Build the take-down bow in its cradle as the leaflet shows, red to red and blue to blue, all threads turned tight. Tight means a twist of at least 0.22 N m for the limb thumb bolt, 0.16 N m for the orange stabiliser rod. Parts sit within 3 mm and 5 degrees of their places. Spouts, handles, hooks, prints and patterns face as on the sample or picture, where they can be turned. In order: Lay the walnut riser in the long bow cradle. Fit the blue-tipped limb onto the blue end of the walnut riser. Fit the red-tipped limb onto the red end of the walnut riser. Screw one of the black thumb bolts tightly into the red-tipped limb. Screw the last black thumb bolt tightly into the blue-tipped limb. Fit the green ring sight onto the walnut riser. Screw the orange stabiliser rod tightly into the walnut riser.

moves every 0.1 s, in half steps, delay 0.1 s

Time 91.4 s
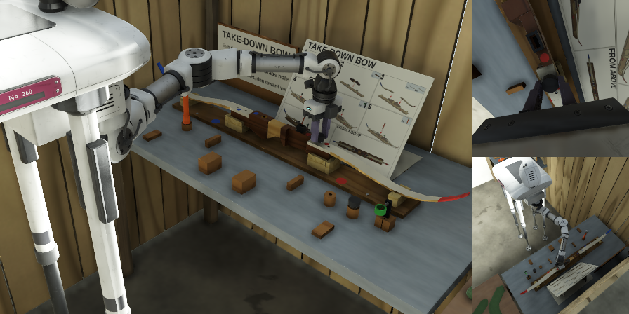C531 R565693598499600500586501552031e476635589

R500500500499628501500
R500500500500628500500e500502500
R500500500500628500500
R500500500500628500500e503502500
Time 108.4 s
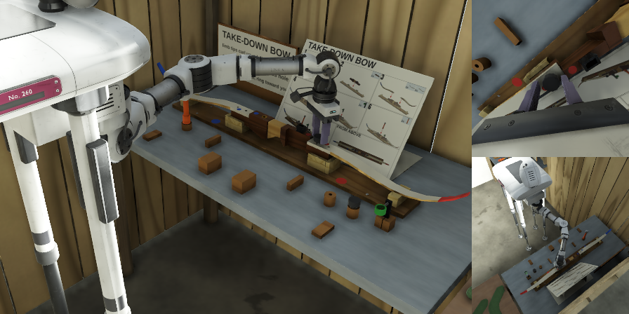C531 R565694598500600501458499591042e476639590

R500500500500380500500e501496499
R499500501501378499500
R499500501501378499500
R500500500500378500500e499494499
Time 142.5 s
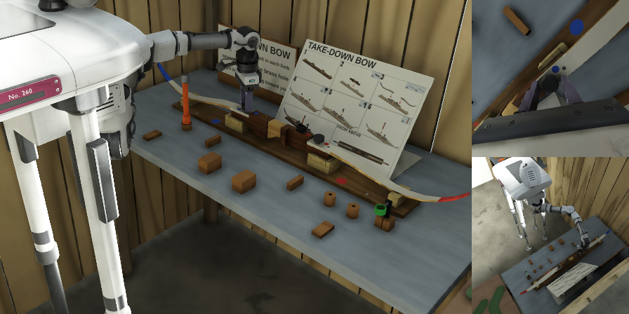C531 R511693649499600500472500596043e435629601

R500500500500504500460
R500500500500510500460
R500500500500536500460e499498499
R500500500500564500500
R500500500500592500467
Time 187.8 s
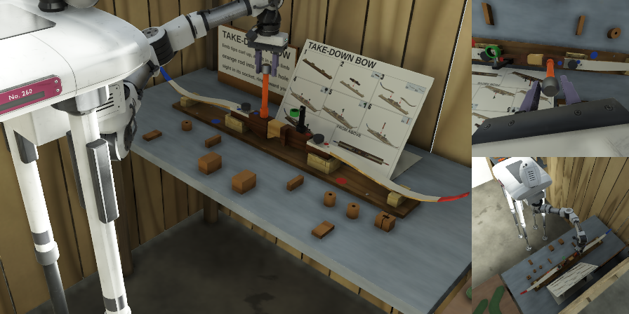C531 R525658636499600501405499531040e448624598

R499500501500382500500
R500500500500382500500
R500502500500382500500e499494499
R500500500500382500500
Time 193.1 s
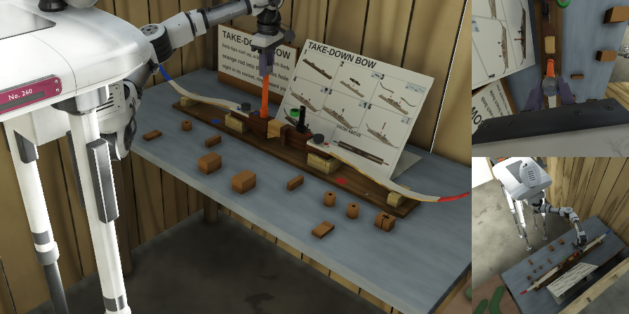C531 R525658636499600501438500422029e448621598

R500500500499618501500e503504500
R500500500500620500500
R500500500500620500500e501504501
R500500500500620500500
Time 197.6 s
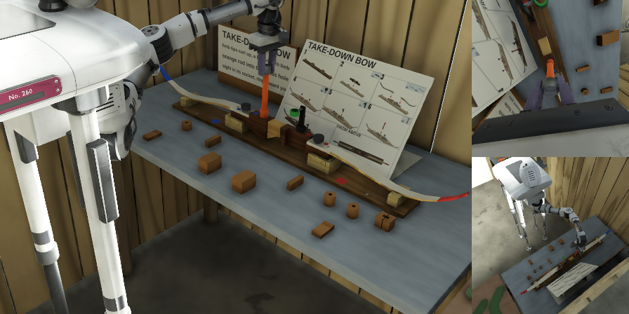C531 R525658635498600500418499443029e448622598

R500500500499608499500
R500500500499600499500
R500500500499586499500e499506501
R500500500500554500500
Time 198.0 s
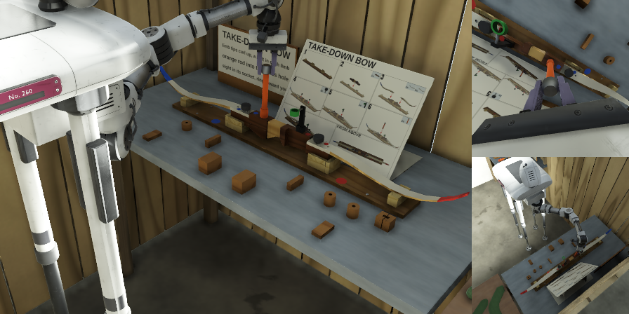C531 R525658636499600500400499509029e448623598

R500500500500526500500
hold
hold
R501500499500504500527
hold
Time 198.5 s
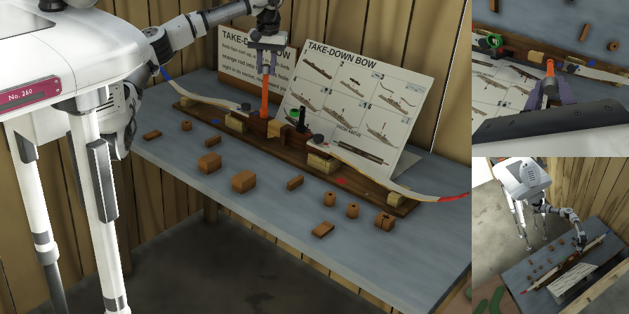C531 R525658636499600500403499524029e448623598

hold
R500500500
hold
hold
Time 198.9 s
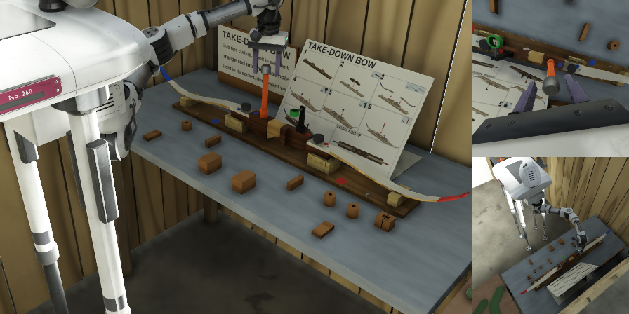C531 R525658635499600500403499525056e448623598

R500496500
R500478500
R500454500501500499500
R495424497504498496500e498458489
R488410489510496491500e475450490
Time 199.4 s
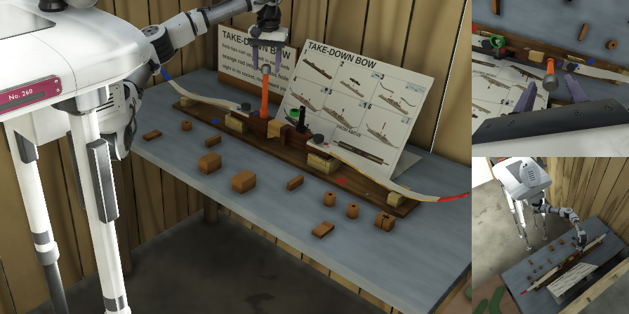C531 R525653636499600500403499525056e449622597

R474430477521496481500
R464466465529498472500
R457488458535500467500
R456494453535500464500
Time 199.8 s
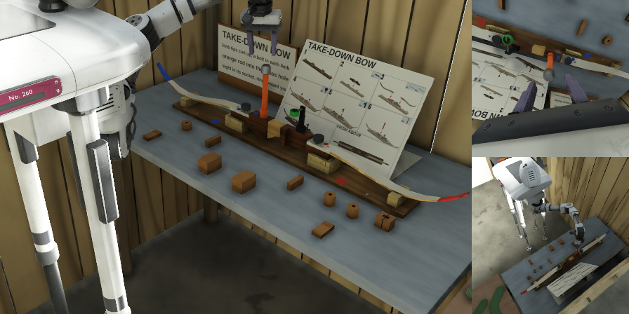C531 R521640631511598514403507524056e435615597

R462496457533502468500e380522494
R470498466524502476500e411516490
R481500479514500485500
hold
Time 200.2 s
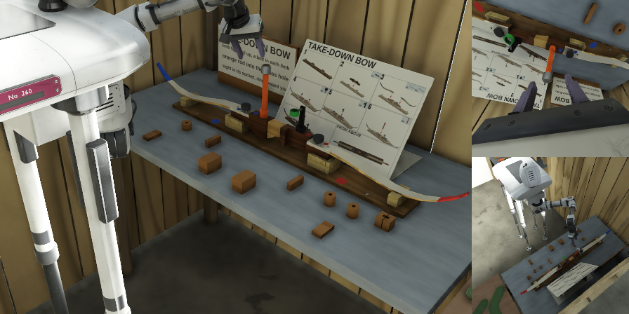C531 R513639623531588535406522528056e411619596

hold
hold
R500500500
hold
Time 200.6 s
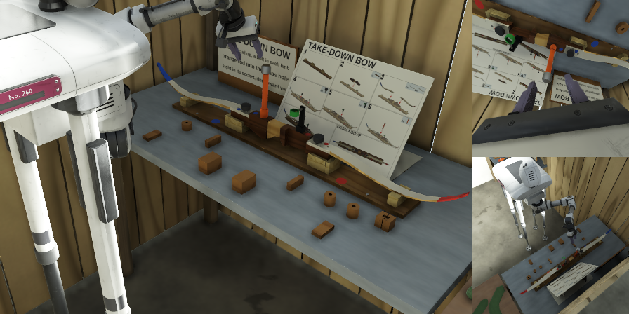C531 R512639622533587537407524528056e409620596

hold
hold
hold
hold
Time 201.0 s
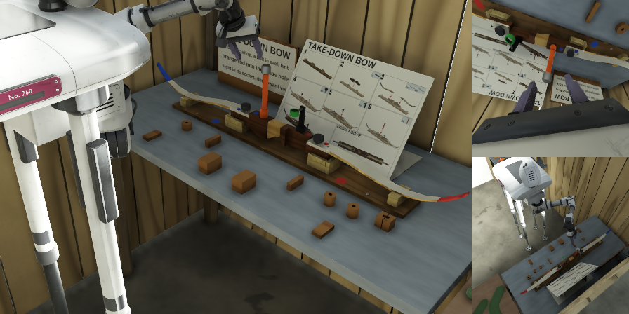C531 R512639622533587537407524528056e409620596

hold
hold
hold
hold
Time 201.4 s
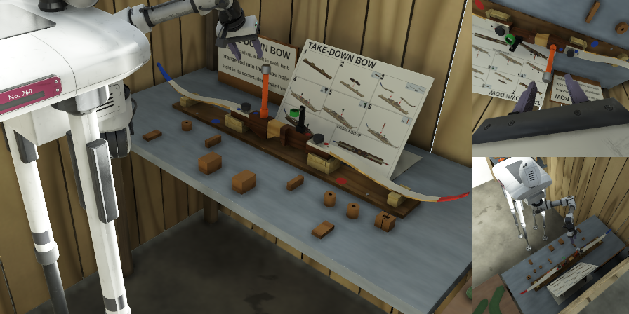C531 R512639622533587537407524528056e409620596

done
